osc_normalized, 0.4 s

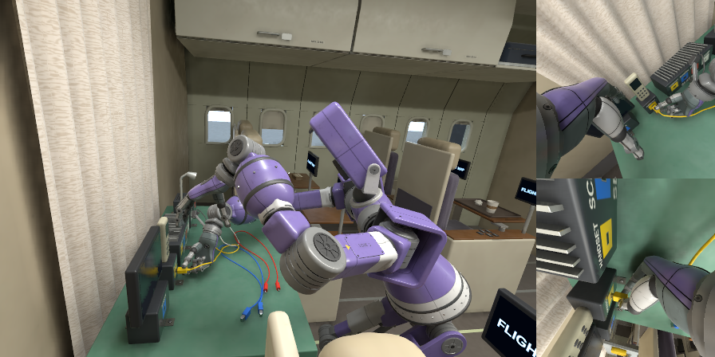R 653 122 45, 29 95 -5, -8 -3 -100, 1, tips 15 35 124, 16 57 126, 7 45 62, -10 43 56. L 575 183 242, 0 0 -100, -100 0 0, 96, tips 15 12 123, 21 -106 124, 4 -106 125, -13 -107 122. Base. Camera 390 838 569, 4 -96 -29, -100 -6 6

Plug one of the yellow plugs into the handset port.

[0.041, 0.005, 0.010, -0.013, 0.003, -0.004, 1.00, 0.009, 0.083, -0.050, 0.021, -0.083, -0.059, 0.000, 0.000, 0.007, 0.000, 0.000, 0.000, 0.000, 0.000, 0.000, 0.000, 0.000, 0.000, -1.00, 0.000, 0.000, 0.000, 0.000, 0.000, 0.000, 0.000, 0.000, 0.000, 0.000, 0.000, 0.000, 0.000, 0.000, 0.000]
